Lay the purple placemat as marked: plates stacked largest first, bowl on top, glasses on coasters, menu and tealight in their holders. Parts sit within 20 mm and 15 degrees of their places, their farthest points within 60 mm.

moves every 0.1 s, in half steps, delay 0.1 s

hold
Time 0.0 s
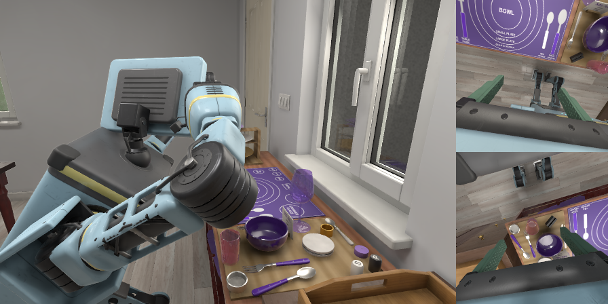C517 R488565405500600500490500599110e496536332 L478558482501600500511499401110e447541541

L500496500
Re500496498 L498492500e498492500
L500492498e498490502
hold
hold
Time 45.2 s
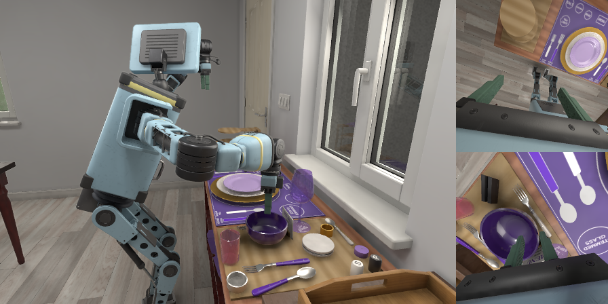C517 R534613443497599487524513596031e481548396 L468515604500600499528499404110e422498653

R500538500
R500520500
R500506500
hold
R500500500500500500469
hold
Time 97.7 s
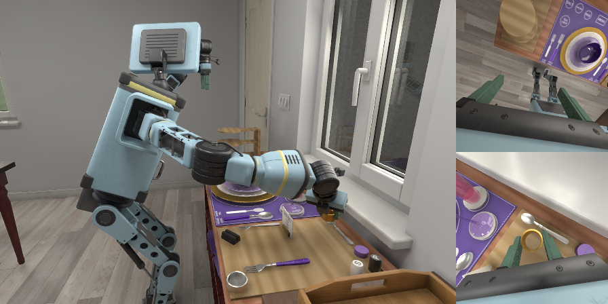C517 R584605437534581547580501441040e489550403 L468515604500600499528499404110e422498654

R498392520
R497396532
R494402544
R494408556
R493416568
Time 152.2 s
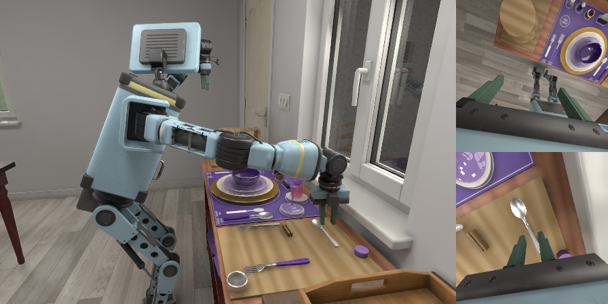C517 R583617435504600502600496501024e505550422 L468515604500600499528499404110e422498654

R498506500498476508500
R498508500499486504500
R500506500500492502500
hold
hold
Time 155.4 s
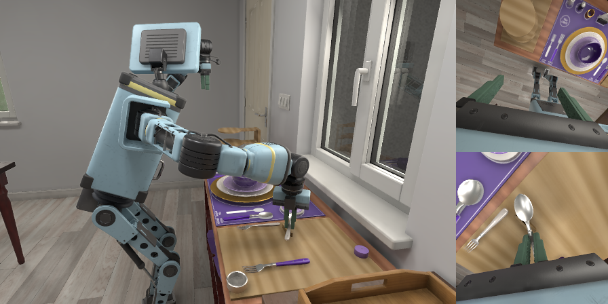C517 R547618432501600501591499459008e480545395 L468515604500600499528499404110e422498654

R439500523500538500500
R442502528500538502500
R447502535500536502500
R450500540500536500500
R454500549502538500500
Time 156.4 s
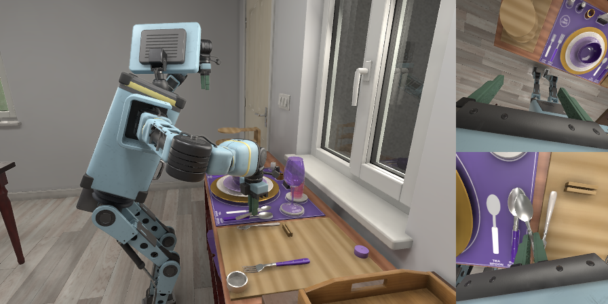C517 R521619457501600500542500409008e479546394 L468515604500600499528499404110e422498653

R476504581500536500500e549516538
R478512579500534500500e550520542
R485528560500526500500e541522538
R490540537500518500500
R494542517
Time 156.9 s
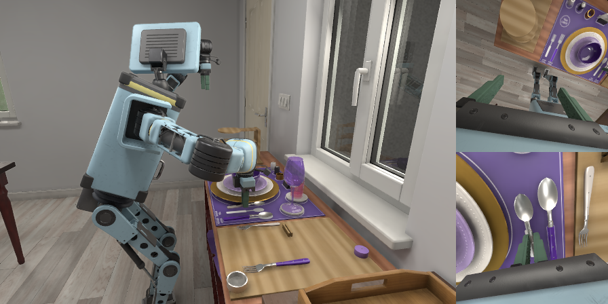C517 R516624475501600500516500401008e490552404 L468515604500600499528499404110e422498654

R499532506
R502518500
hold
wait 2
R500506500
R500510500500500500513
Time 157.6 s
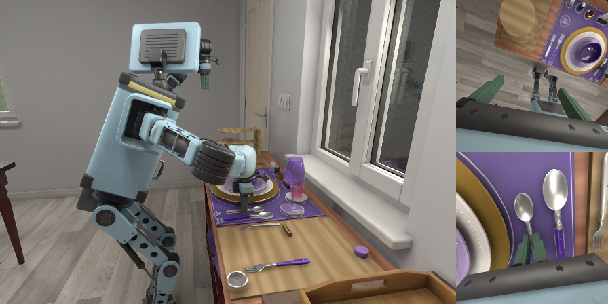C517 R516628476501600500516500401008e491553405 L468515604501600499528499404110e422498654

hold
hold
hold
R499504504
R501490504
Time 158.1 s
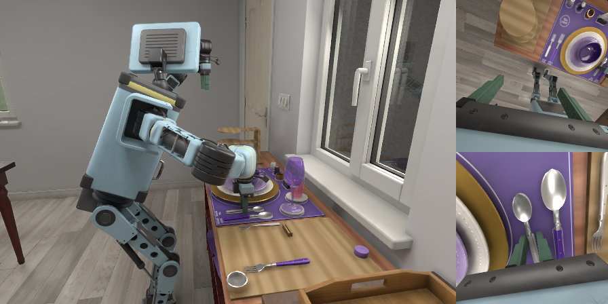C517 R516629475501600500515499401020e490553405 L468515604500600499528499404110e422498654

R501476504
R503468497
R505472487
R515478469
R526482446502502500500
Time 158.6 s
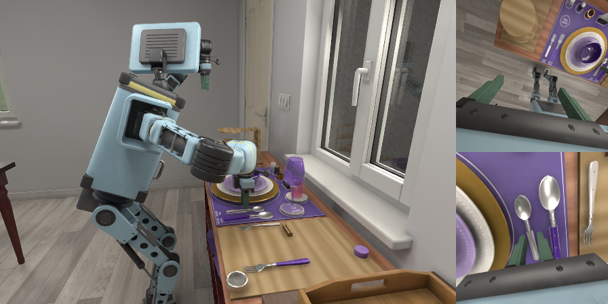C517 R518622472501600500516500401021e488551402 L468515604500600499528499404110e422498654

R535484426
R541486415
R541488415
R535492424
R527500444500502500500
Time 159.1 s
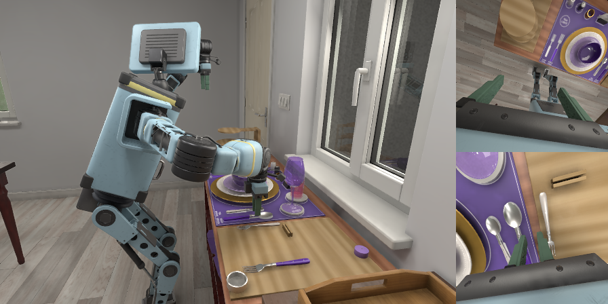C517 R528619451500600501515501401021e478546394 L468515604500600499528499404110e422498654

R518506465
R508504483
hold
R500500500
hold
R500504500
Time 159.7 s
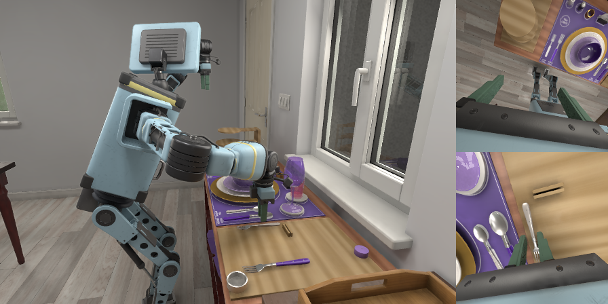C517 R530619446500600501514501401021e476546393 L468515604500600499528499404110e422498654

R500518500
R502532500
R502536500498498502500
R500534500
R500520500
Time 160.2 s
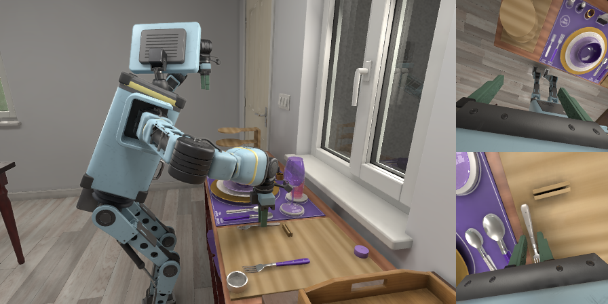C517 R531627446500600500515500401021e478548394 L468515604500600499528499404110e422498654

Re504492501
R500502502500500498479
hold
R500500500
hold
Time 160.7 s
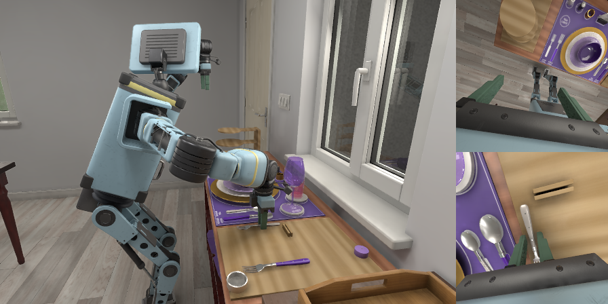C517 R530628447500600500515500401021e479547394 L468515604500600499528499404110e422498653

hold
hold
hold
hold
R500482500
R500458502
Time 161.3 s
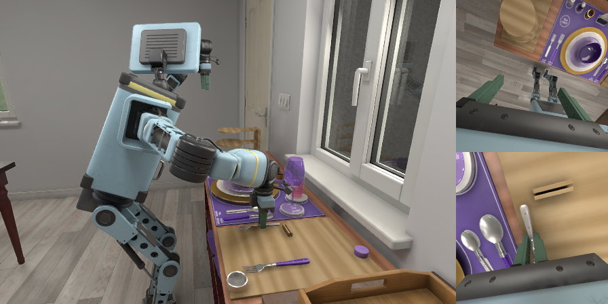C517 R530627447500600500515500401009e478547394 L468515604500600499528499404110e422498653

R498430508500494500500
R496414520500488502500
R492420535500478502500
R489436551500468500500
R487452557500462500500
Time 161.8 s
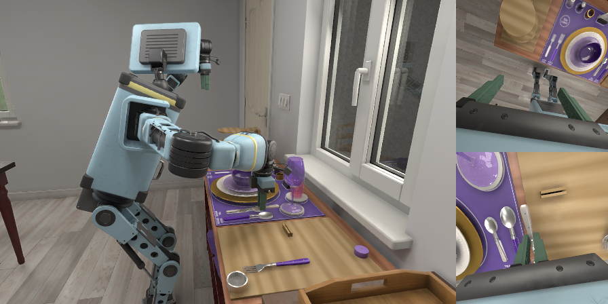C517 R529608452500600500527500404009e479543394 L468515604500600499528499404110e422498653

R487466559500462500500
R487474559500462500500
R485478558500462500500
R487482559500462500500
R487484559500462500500
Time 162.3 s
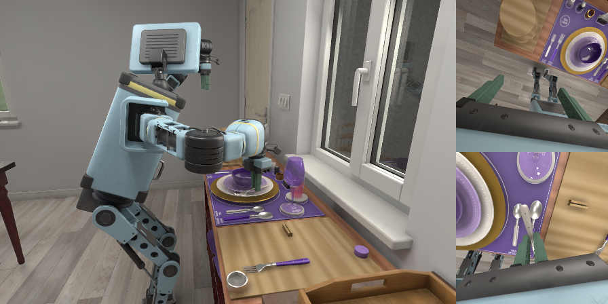C517 R525599468501600500560500420009e488543401 L468515604500600499528499404110e422498653

R487482559502462502500e536492533
R487484557502462502500
R487486559500462500500
R485488558500464500500
R485488558500462500500
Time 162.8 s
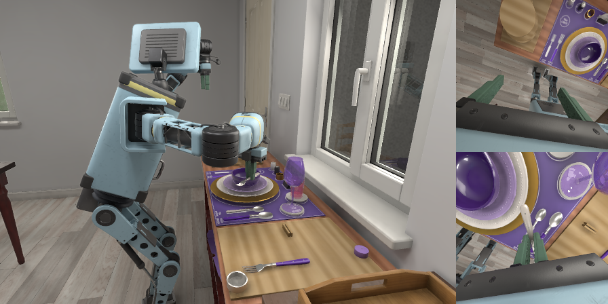C517 R521595484500600500584500446009e498543412 L468515604500600499528499404110e422498654

R485490558500462500500
R487490557502462500500
R487492557502462500500
R487494559500462500500e530492548
R487494559500464500500
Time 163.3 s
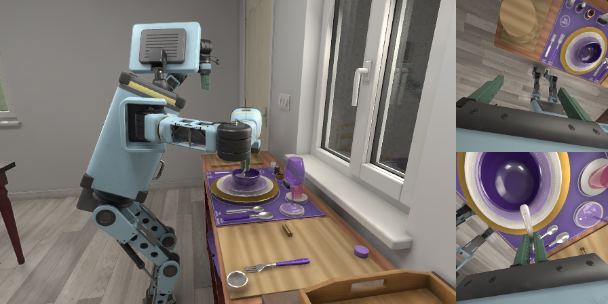C517 R517593500500600500598500480009e507542425 L468515604500600500528499404110e422498654

R487496559500464500500
R487498557500462500500
R487498557500462500500
R487500557502462498500
R485502558502462498500
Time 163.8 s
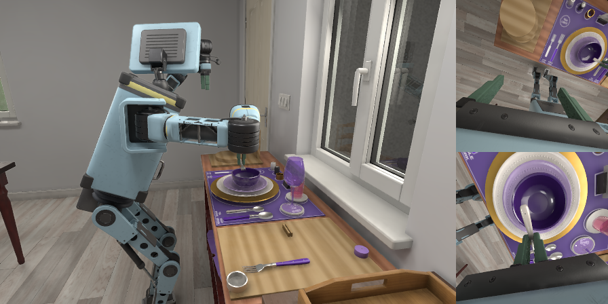C517 R513592516500600500599500516009e513542440 L468515604500600500528499404110e422498653

R485502558500464500500
R487504557500464500500
R487506557500462500500
R485506558500462500500
R485508558500462500500
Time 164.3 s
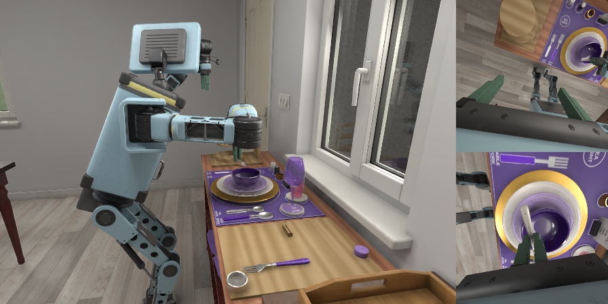C517 R509593532500600500587500550009e516543456 L468515604500600500528499404110e422498654

R487510559502462500500e503498558
R487510557502462500500
R487510557500462500500
R487512559500464500500
R487516559500464498500
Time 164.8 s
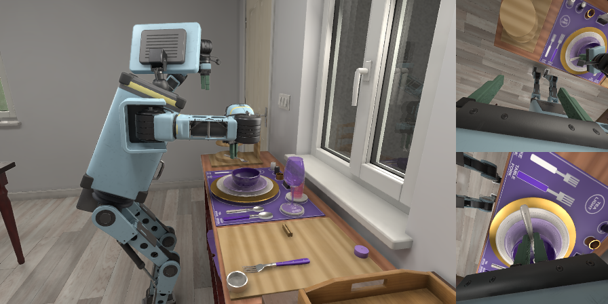C517 R505596548500600500563501577009e516544473 L468515604500600500528499404110e422498653

R487516557502462498500
R485516556500462500500
R485518556500462500500
R487520559500462500500
R487522559502462500500
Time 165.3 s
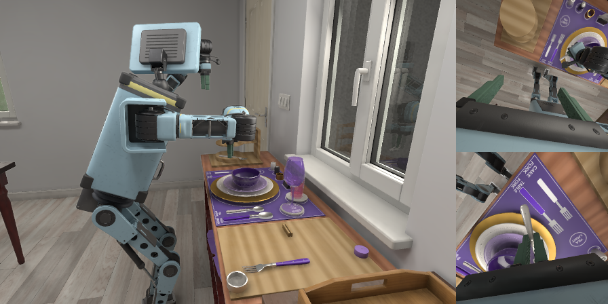C517 R502600563500600500532500595009e513546489 L468515604500600500528499404110e422498653

R487524559502462500500
R487528557500462498500
R485540556500464498500
R486552554500466500500
R491564541500472500500
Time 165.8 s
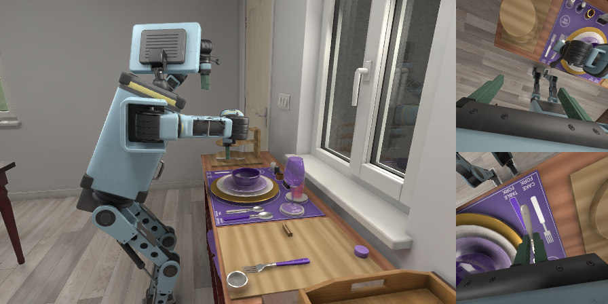C517 R498609579500600500497500600009e506551504 L468515604500600500528499404110e422498653

R494572527502482500500
R497564512502492500500
R500548502
R500538500
R500530500
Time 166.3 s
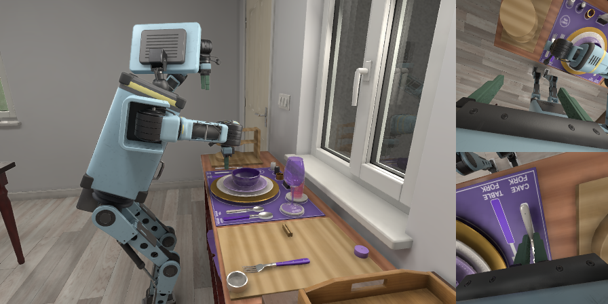C517 R497625584499600500485500599009e502559508 L468515604500600499528499404110e422498653

R500518500
R500506500
hold
hold
R500500500500500500512
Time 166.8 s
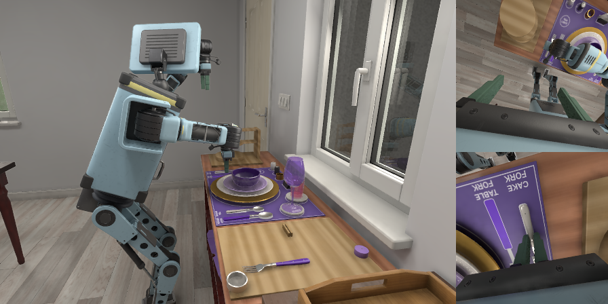C517 R497629584500600500485500599009e501560508 L468515604500600499528499404110e422498653

hold
hold
hold
R500490500
R500470500
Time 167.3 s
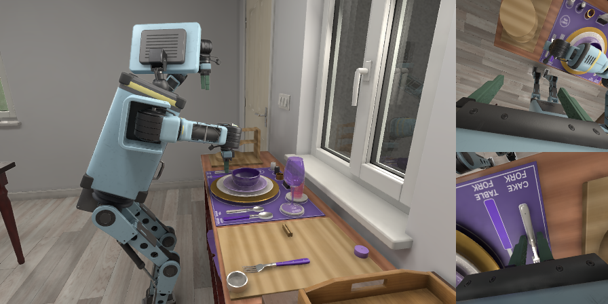C517 R497628584500600500485500599021e501559508 L468515604500600499528499404110e422498653

R501446494500502500500
R504426482500508500500
R510424463500518500500
R513436439498530500500
R517454424498536500500
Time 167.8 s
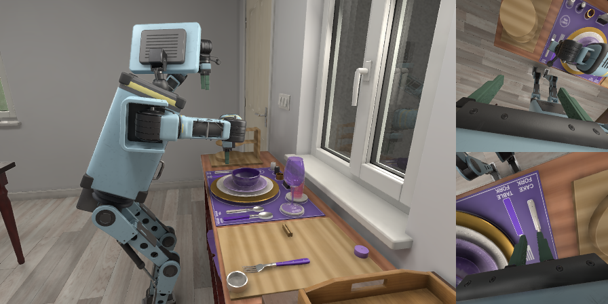C517 R498610576500600500499500600021e508550500 L468515604500600499528499404110e422498654

R517468422500538502500
R517478422500538502500
R517484422500538500500
R518486420500538500500
R517488422500538502500
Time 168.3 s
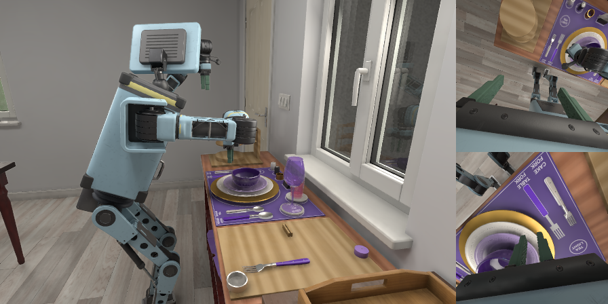C517 R503604555500600501534499594021e515548478 L468515604500600499528499404110e422498654

R517490422498538502500
R517490422498538502500
R517490422500536500500
R517492422500536500500
R517494422500538502500
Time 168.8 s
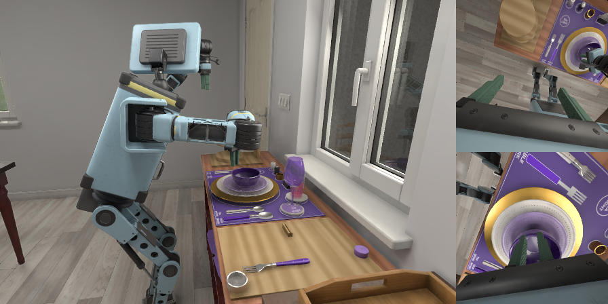C517 R509601533500600501565500576021e516547456 L468515604500600499528499404110e422498654

R517494422500538502500
R518494420498538500500e483488420
R517494422498538500500
R517496422500538500500
R518498420500538500500
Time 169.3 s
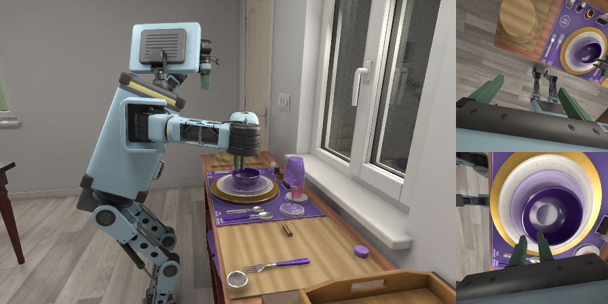C517 R514600511500600501588500548021e511545434 L468515604501600499528499404110e422498654

R520498420500536500500
R519500422498536502500
R517500422498538502500
R517502422500538500500
R517502422500538500500
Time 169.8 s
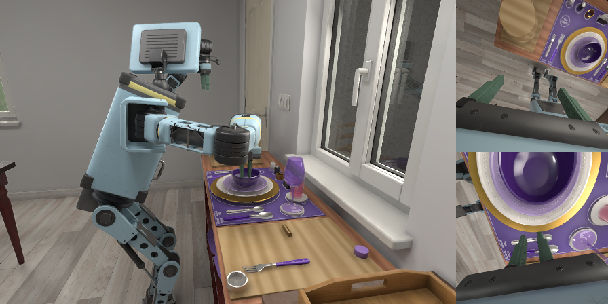C517 R519600490500600501599500514021e500545414 L468515604500600499528499404110e422498654

R518504420500538500500e453488444
R517504422500538500500
R519506422500538500500
R519506422498538500500
R517508422498536500500
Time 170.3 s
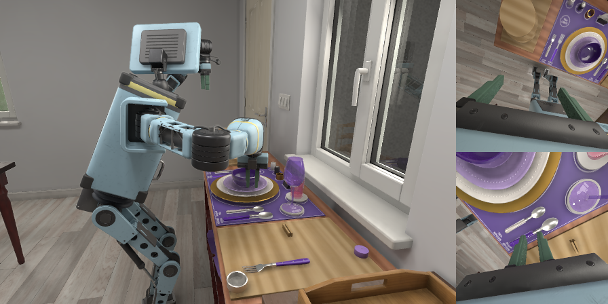C517 R524601468500600501597500477021e487543400 L468515604500600499528499404110e422498653

R518508420500538500503
R518510420500538500500
R517512422500538500500
R517512422500538500500
R518512420498538500500
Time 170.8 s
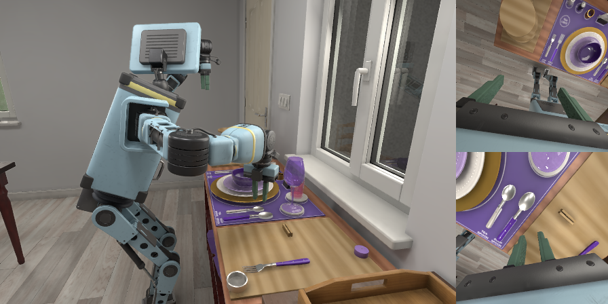C517 R529604446500600502583501444024e474542391 L468515604500600499528499404110e422498653

R520514420498536500500
R519516422500536500500
R517516422500538500500
R517516422500538500500
R518518420498538500500
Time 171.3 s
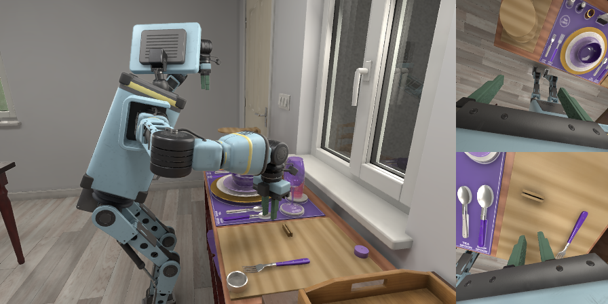C517 R534608425500600502558501419024e467541388 L468515604500600499528499404110e422498653

R518518420498538500500
R517522422500538500500
R517524424500536500500
R516528428498534500500
R513528441498528500500
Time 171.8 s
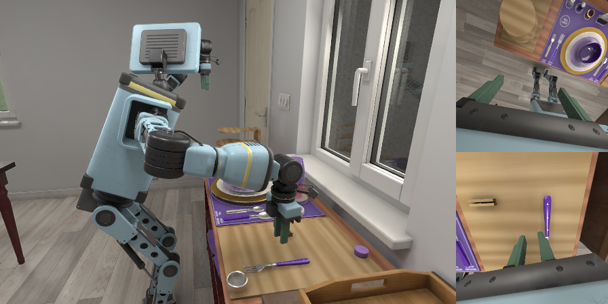C517 R539614404500600501526501403024e466542387 L468515604501600499528499404110e422498653

R509528461500518498500
R505522479500510498500
hold
hold
hold
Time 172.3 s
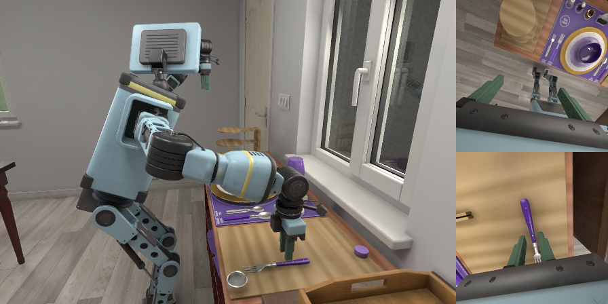C517 R541619398501600501517501401024e466542387 L468515604500600499528499404110e422498653

hold
R502518500
R502536500
R502540500498502502500
R502534498
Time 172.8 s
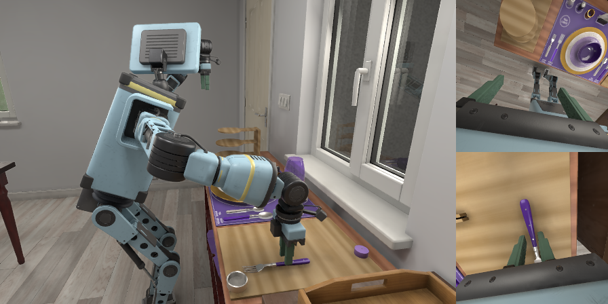C517 R541625398500600501517501401024e468544388 L468515604500600499528499404110e422498653

R502520500
R500506500
hold
R498500500500500500476
R500500500
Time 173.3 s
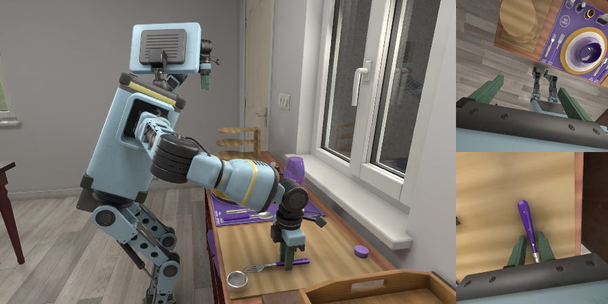C517 R541627398500600500516500401019e469545389 L468515604500600499528499404110e422498653

hold
hold
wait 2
R500480502500498500500
R498462508500496500500
R494450527500486498500
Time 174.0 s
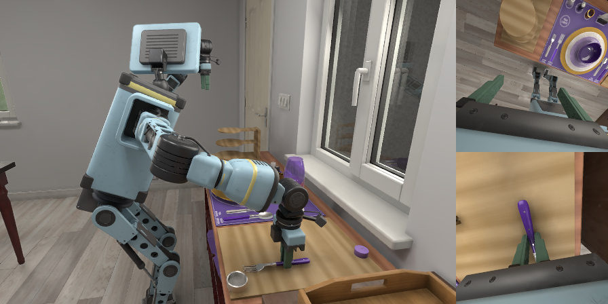C517 R541625399500600500517500402012e468544388 L468515604500600499528499404110e422498653

R487450548500474500500
R484458562500468500500
R482470570500464500500
R482476574502462502500
R482480574502462502500
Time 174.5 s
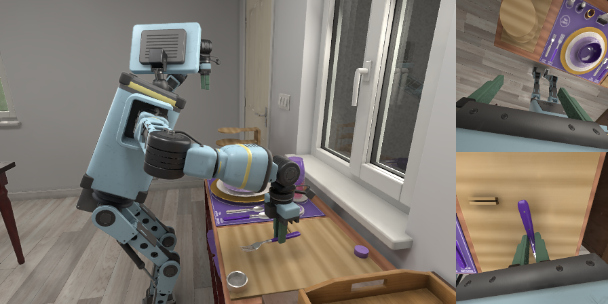C517 R537614413501600500543500410012e466542387 L468515604500600499528499404110e422498653

R482482574502462500500
R482482574500462500500
R482482572500462500500
R482484572502462500500
R482486572502462502500
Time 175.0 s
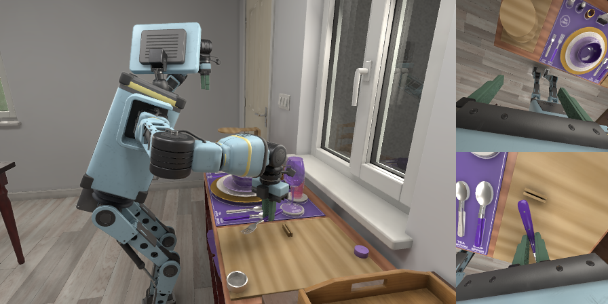C517 R532608433501600500573500431012e469543389 L468515604500600499528499404110e422498653

R482486574500464500500
R482486572500464500500
R482488572500462500500e533502518
R482488572500462500500
R482488574502462500500
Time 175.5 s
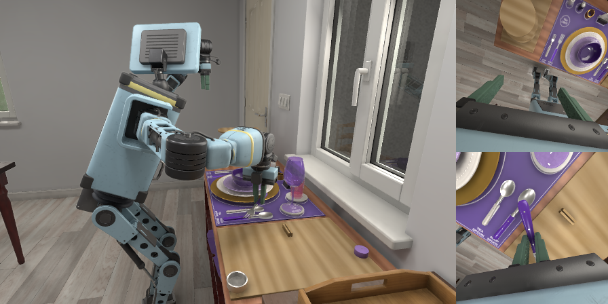C517 R526605453501600500592500461012e478544394 L468515604500600500528499404110e422498653

R482492574502464502500
R482492572500464502500
R482490572500462500500
R482490574502462500500
R482492574502462500500
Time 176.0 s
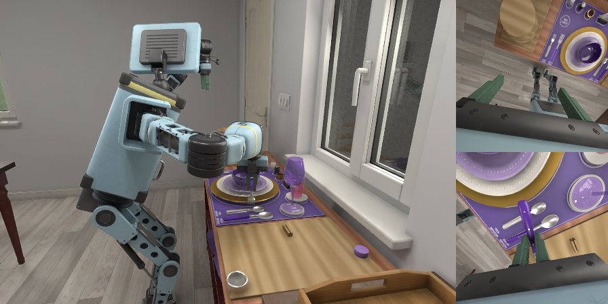C517 R521602473500600501600500496012e490547404 L468515604500600500528499404110e422498653

R482494574500462500500e547504547
R482494572500462500500e546502551
R482494572500464500500e544504553
R480496571500464500500
R482496572500462500500
